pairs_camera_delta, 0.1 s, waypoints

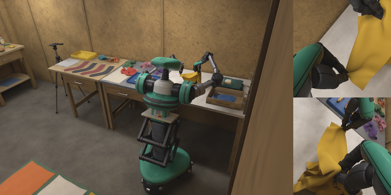R 511 -257 2196, 7 85 52, -88 -19 43, 0, tips 16 38 124, 21 52 126, 5 52 125, -13 47 122, -28 49 109. L 357 -256 2254, 7 84 54, -73 41 -54, 0, tips 14 -43 125, 17 -52 126, 6 -45 63, -10 -43 56, -22 -42 51. Base. Camera 1164, -5 -85 -53

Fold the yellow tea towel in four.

R: position x=-35 y=+29 z=+42 rotation rx=+0.5 ry=-1.4 rz=+0.8 grip=+1 thumb thumb_x=+3 thumb_y=+32 thumb_z=-15 index index_x=-1 index_y=-19 index_z=-9 middle middle_x=+0 middle_y=-10 middle_z=-5 ring ring_x=+0 ring_y=+0 ring_z=+0 little little_x=+0 little_y=+1 little_z=+0 | L: position x=-39 y=+15 z=+34 rotation rx=+0.6 ry=-0.1 rz=+0.0 grip=+1 thumb thumb_x=+5 thumb_y=-33 thumb_z=-17 index index_x=+7 index_y=+32 index_z=-18 middle middle_x=+0 middle_y=+0 middle_z=+0 ring ring_x=+0 ring_y=+0 ring_z=+0 little little_x=+0 little_y=+0 little_z=+0 | base forward=+1 left=+0 turn_left=+0.1
